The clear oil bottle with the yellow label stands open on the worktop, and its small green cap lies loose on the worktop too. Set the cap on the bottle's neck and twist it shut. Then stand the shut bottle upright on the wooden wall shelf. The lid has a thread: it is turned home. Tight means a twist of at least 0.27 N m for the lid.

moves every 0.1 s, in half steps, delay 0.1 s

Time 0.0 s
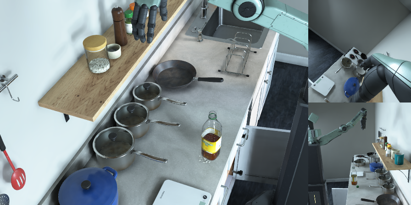C542 R490661524500600500459500409115t519487648i527625649m505626650r484626645e566654543

hold
Rm500498500
Ri497500500m500477498r500488501
R500500500i495500500m501448482r500451492
Ri493500499m502437455r502431465
Rm502456451r503443438
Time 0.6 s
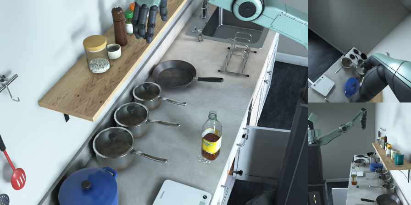C542 R490662524500600500459500409105t519487648i524625649m505596645r484605646e566654543

Rm502482466r504475447
Rm501496487
Rm500498492r500500492
Ri500501500m500500495
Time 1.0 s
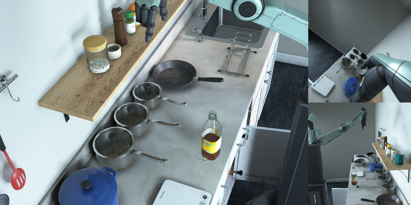C542 R490661524500600500459500409081t520487647i520621650m508553595r487549582e567654543

R490522508496504501500t500503501i500497500m500500496
R472554522492512501500t500507501i500493500
R458580533490516501500t500510501i500491500
R462588536488518502500t500510500i500491500
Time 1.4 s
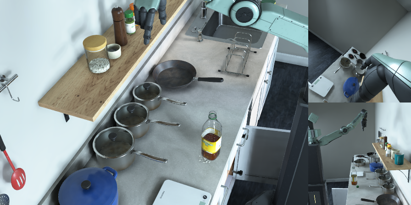C542 R489665525499600498457498410078t520489648i520618650m508553590r487548580e564662546

R471590538488518502500t500510500i500491500
R483590536489518499500t500510500i500490500
R493592536489518499500t500511500i500489500
R500596538490520501500t500511500i500495500
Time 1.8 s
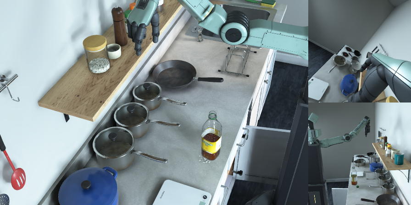C542 R480686534498599489444490418055t520504649i520604650m508552590r487548580e560686552

R507600538490520501500t500509500i500495500
R511602539489518499500t500504500i500494500m500500499r500500499
R517600538491518499500t501516498i502479497m500500497r500500497
R526598538491520499500t500501500i499500500m500500501r499500500
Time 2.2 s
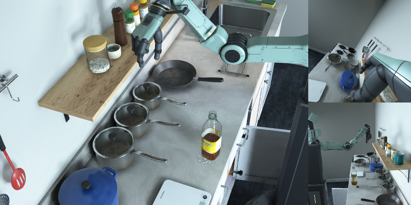C542 R481708542495598482432483429040t520515649i520595650m508552589r487548580e563714559

R532594538490520497500m500500501r500500501
R536594536492520496500i499510501
R538594536492520496500i500503500
R539594535492520496500
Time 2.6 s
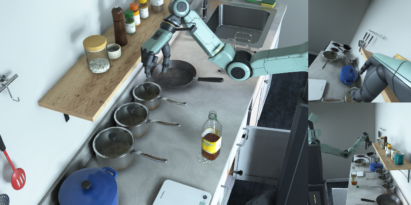C542 R487729550492597476422479441037t520517649i519595650m508552589r487548580e573738562

R542594536492520496500
R544592536492522496500
R548590534492522496500
R550588534492522496500
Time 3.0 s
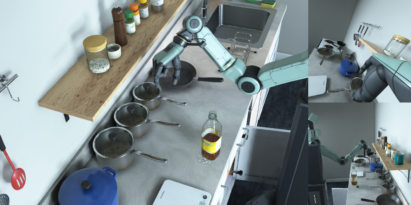C542 R496750558490595471413478456039t520516649i519595650m508552589r487549580e586758563

R550588534492524496500
R551588533494524496500
R553588533494524494500
R555586532494524494500
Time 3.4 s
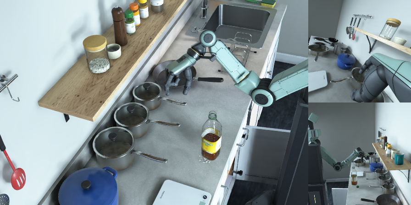C542 R507770565487594468406478474039t520516649i519595650m508552589r487549580e603774561

R557586531494526496500
R561584530494526496500
R563584529494526496500
R562582527494526496500
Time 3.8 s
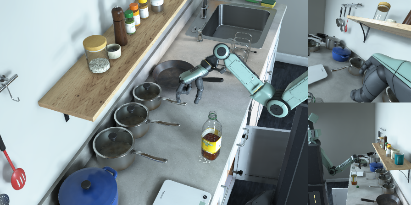C542 R520788572484593466402481494039t520516649i519595650m508552589r487549580e620785556

R563582525496526493500
R565582524496526493500
R562572521496524495500
R537542511
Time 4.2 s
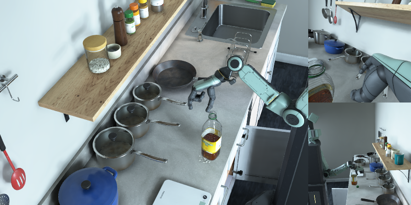C542 R534807578480592466402485515039t520516649i519595650m508552589r487549580e637793547

hold
R498500501
hold
hold
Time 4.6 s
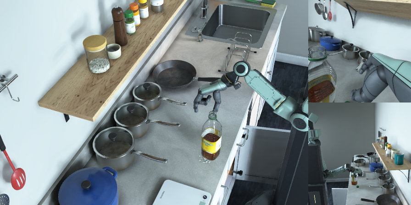C542 R539812579479592466403486520039t520516649i519595650m508552589r487549580e642794544

R500500500500502500500
R502498499
hold
hold
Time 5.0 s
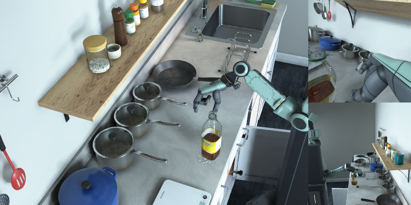C542 R539812579479592466403486521039t520516649i519595650m508552589r487549580e642794544

R502506499499500498500t500501500
R512538492497506492500i500499500
R522572484496514489500
R527588480495518487500
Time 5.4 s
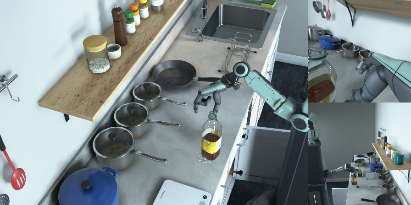C542 R539813579480592466403487522038t520517649i519595650m508552589r487549580e643795543

R524588483497516486500
R513586489498512488500
R501580496499510492500
R492566503
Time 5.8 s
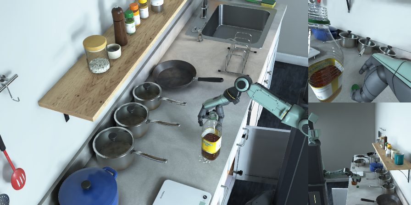C542 R545834575486593465406499534037t520517649i519595650m508552589r487549580e649796537

R489550504
R492526503
hold
hold
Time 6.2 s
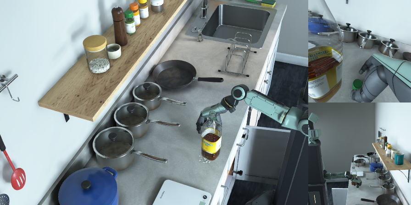C542 R543846576487593465407501536037t520517649i519595650m508552589r487549580e649796537

R500512500t500502500i500498500
R500524500t500505500i500495500
R501526502i500495500
R503520501t500504500i500495500
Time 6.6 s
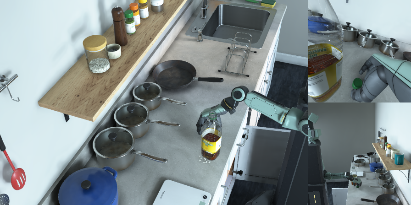C542 R543848576487593465407500536034t520519649i520593650m508552589r487549580e649796537

R502510499501502502500t500504500i500495500
Rt500504500i500495500
R500500500t500504500i500495500
Rt499504500i500495500
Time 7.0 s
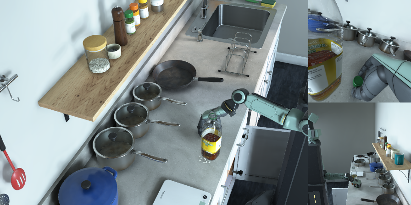C542 R543851576486593465407500537026t520524649i520587650m508552589r487549580e649796536

Rt499505500i500495500
R500496500t500505500i501495500
R500470500t500505500i501494500
R500438500t500502499i500497499
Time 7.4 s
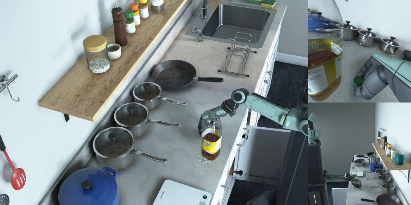C542 R543851576486593466407500537019t519529649i520581650m508552589r487549580e649796537

R500412500500498500500t500507498i500493498m500500498r500500498
R499398498498494501500t501512497i501489497m500500496r500500496
R498394494499490503500t501513497i502488497
R497392492499488504500t501513497i502487497m500500496r500500496
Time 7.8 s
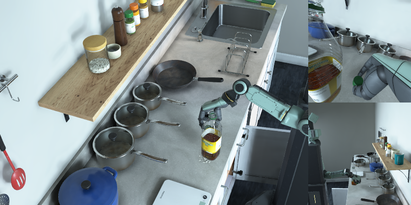C542 R543833576486593465407499536018t519530648i520580650m508553587r487549578e648796537

R497392491500484506500m500500496r500500497
R496392489500482506500m500500496r500500497
R496392489500480506500m500500496r500501497
R497392484500478506500
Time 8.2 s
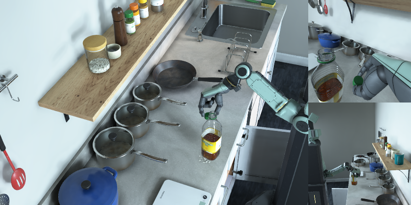C542 R542810574485592465404494526017t519530648i520580650m508553582r487549573e643795542

R495396474501474502500m500500497r500501497
R494402464500470500500m500500497r500501497
R493416454499468496500
R495436453500470494500m500501498r500501498
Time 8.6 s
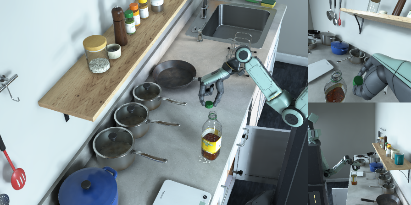C542 R542787568489593464401492507017t519530648i520580650m508553578r487550569e632791550

R498464469499480496500
hold
hold
R500498500
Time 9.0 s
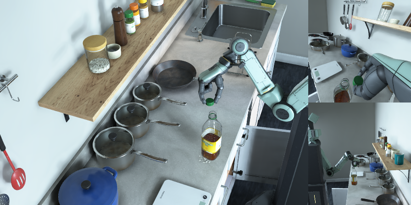C542 R541779562497593463400494493017t519530648i520580650m508554576r487551567e624788554

R501498496
R502502474499500498500
R505508454500500494500
R510514448
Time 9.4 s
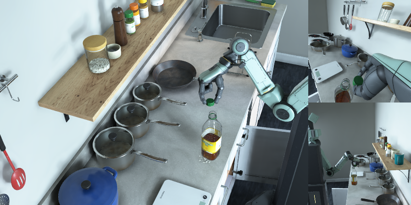C542 R542779559498592462400495493017t519530648i520580650m508554576r487551567e624788553

R510518454501500496500
R506518475
R502516493
R498516501
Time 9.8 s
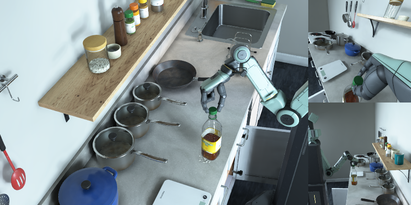C542 R544782550501593463400498493017t519530648i520580650m508554576r487551567e627790547

R498512501
R500510500
R502510499t502512498r499501500
hold
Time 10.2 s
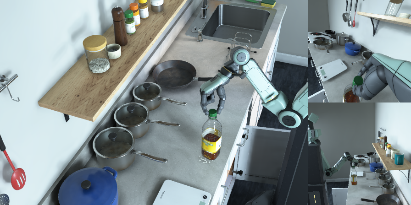C542 R543785550501593462400498493017t519530648i520580650m508554576r487551567e629791547

R500502500
hold
hold
hold
